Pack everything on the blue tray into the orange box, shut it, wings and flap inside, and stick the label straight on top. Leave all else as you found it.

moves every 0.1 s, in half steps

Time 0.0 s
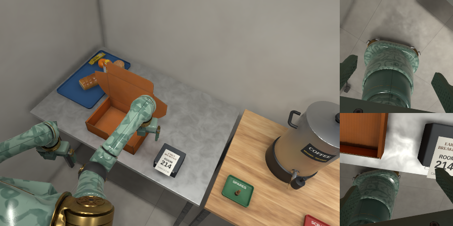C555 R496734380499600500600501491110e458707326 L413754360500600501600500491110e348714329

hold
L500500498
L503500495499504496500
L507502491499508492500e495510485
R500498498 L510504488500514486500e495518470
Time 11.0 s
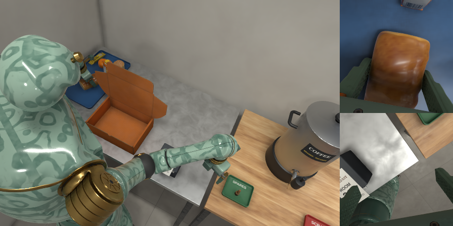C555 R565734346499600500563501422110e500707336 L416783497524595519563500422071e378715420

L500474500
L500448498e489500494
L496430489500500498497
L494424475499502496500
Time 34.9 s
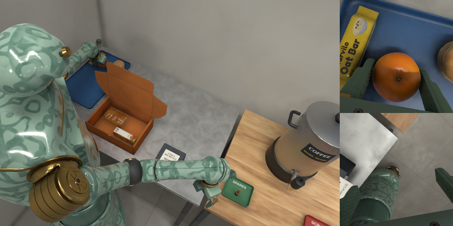C555 R556734325499600500543501410110e490707330 L429782535521588542590500456063e397713445

L500498500500500500497
hold
L500500500500500498497
hold
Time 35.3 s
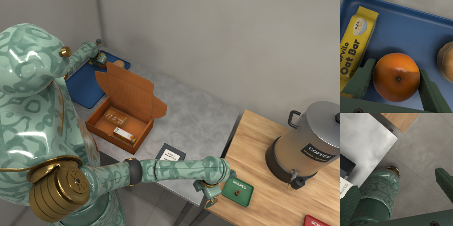C555 R556734325499600500543501410110e490707330 L429782535521588542590500456061e397713445

L500500498500500500500
hold
hold
L500474500
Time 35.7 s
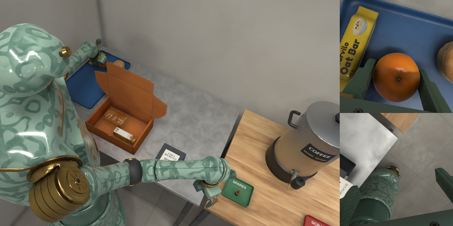C555 R556734325499600500543501410110e490707330 L429782535521588542590500456060e397713445

L500448498
L496432489
L489430470498500500500
L479450441494498499500
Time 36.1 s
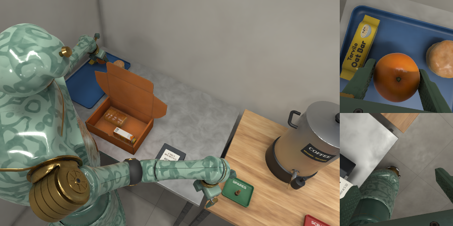C555 R556734325499600500543501410110e490707330 L428769532521588542590500456060e392715440

L470476412492496499500
L468492398492494499500
L470496396492494499500e472524411
L471498393490496500500e476518411
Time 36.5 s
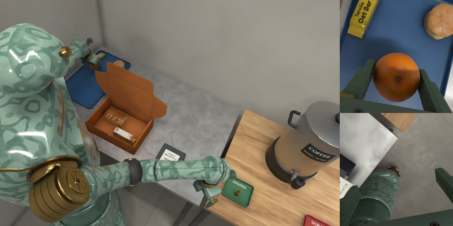C555 R556734325499600500543501410110e490707330 L422766511520591537591497459060e385721423

L473496393490496500500
L479494390490494500500
L485492389488494500500
L491490390488496502500
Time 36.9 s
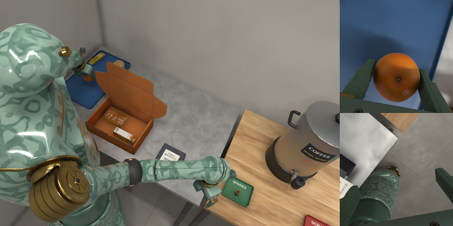C555 R556734325499600500543501410110e490707330 L417764487519593531593494463060e380723403

L499488391488496502500
L511484390486496500500e494490428
L524480396486496500500e473484452
L544476403486496502500e477486472
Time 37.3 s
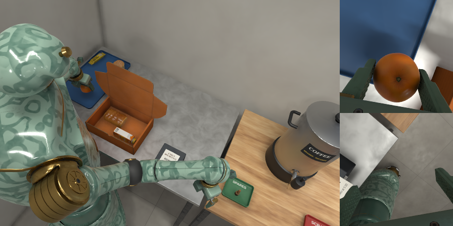C555 R556734325499600500543501410110e490707330 L420760464517596524594492467060e377720388

L558474413486498502500e494496489
L574474424490502502500e511504504
L584476433494504503500e526512512
L579480440498506502500e523512518
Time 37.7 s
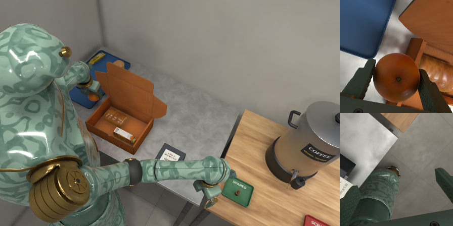C555 R556734325499600500543501410110e490707330 L435755447515597517594492467060e379721387

L567488444500508502500e523508506
L551496444505510503500e515502491
L534502441509510503500e489496494
L517510426511510502500e460486493
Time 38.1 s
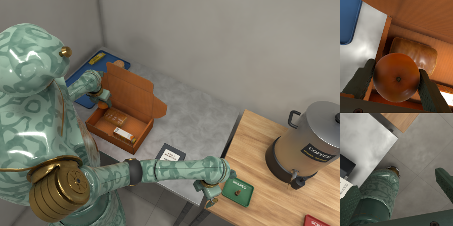C555 R556734325499600500543501410110e490707330 L447754435513597520592496461060e381721387

L506516416512510500500e447478487
L495514428510510500500e454478490
L493510450506508501500
L496506476
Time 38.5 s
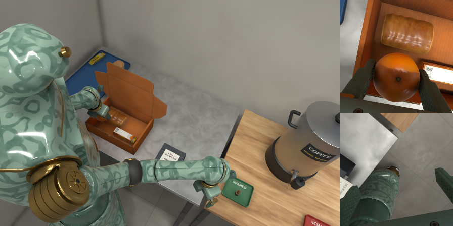C555 R556734325499600500543501410110e490707330 L448757420514595527589500455060e372717385

L499502494500500500500
hold
L500498498
L498502498
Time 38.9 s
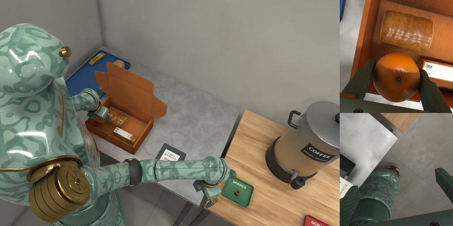C555 R556734325499600500543501410110e490707330 L447757419514595527589500455060e371717384

L497522496
L495544495
L495562497
L498572500e488502539
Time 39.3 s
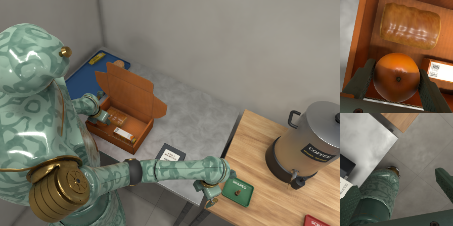C555 R556734325499600500543501410110e490707330 L447766418514595527589500455060e368716388

L500570500
L500562498
L498548498
L498532500500500500512
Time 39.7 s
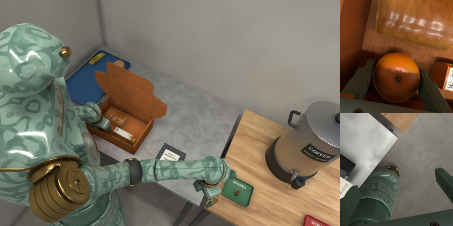C555 R556734325499600500543501410110e490707330 L447780418514595527589500455060e368717393

L500516500
hold
hold
hold
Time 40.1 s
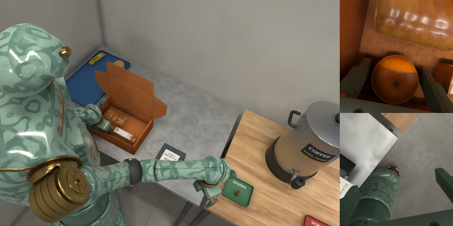C555 R556734325499600500543501410110e490707330 L447782418514595527589500455072e369717394

hold
hold
hold
L498476500
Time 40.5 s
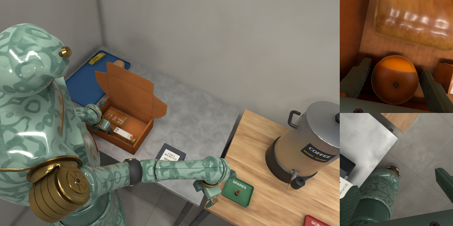C555 R556734325499600500543501410110e490707330 L447782418514595527589500455072e368717394

L500448500e492496489
L500422500e496494478
L497410507e500496467
L488420535498494500500e504498477
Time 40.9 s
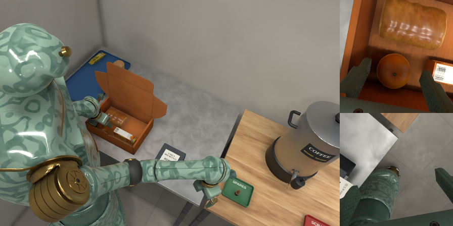C555 R556734325499600500543501410110e490707330 L447767419514595527589500455072e368716389

L475442565496490501503e503502495
L462460584496486501500e498502511
L451472590496486501500
L444480589496486501500
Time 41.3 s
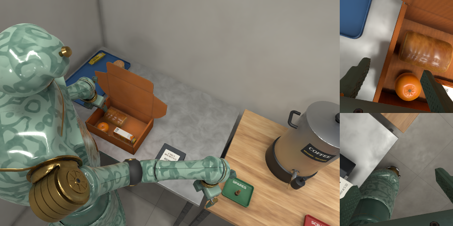C555 R556734325499600500543501410110e490707330 L438757435512596525593498463075e367716391

L440484586498484500500
L435490582498484500500e476490535
L432494585498484502503e471488542
L434498587498484502500
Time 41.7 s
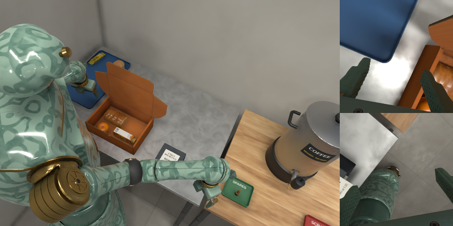C555 R556734325499600500543501410110e490707330 L424755454508597524597498474078e362714398

L440502586500486502500
L452506584500488502500
L465508581500488500500
L480508572502490500500
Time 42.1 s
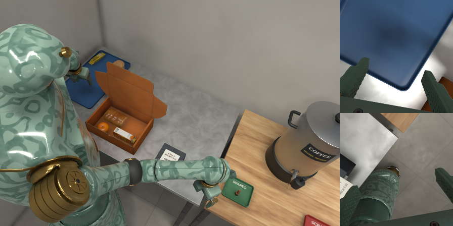C555 R556734325499600500543501410110e490707330 L413756472506597523599498484078e360713408

L493508566502492502500
L511510575502492502500
L529512586504494501500
L546512589504494501500
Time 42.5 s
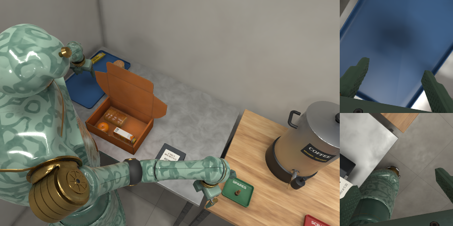C555 R556734325499600500543501410110e490707330 L414758489504597525599499490078e366714421

L560510585504496501500
L570506577506498501500
L578504572506498499500
L581504569504498499500
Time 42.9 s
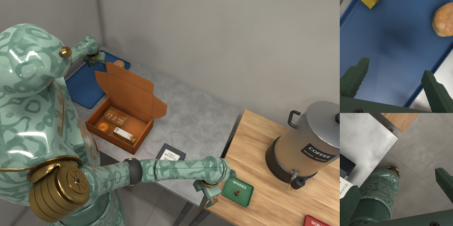C555 R556734325499600500543501410110e490707330 L429760507502596528600500493078e381715437

L583504567504500499500
L584502560504500499500
L580502553504500499500
L564500542504500499500
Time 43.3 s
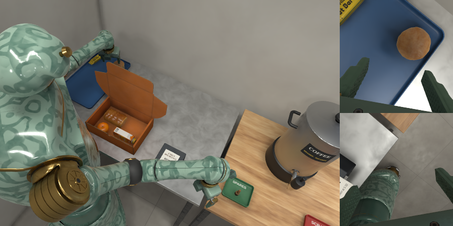C555 R556734325499600500543501410110e490707330 L446761522502596529600500494078e399710449

L545500527504502499500
L524498512
hold
hold
